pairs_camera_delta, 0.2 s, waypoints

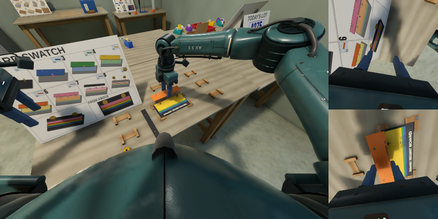R 10 -91 544, 1 64 77, 51 66 -55, 41. L -398 15 331, 0 63 78, 51 67 -54, 58. Base. Head 0 52. Camera 420, 0 -62 -78

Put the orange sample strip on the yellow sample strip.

R: position x=+11 y=+16 z=-11 rotation rx=-4.0 ry=+2.0 rz=-1.6 grip=-8 | L: position x=+0 y=+0 z=+0 | base forward=+0 left=+0 turn_left=+0.0
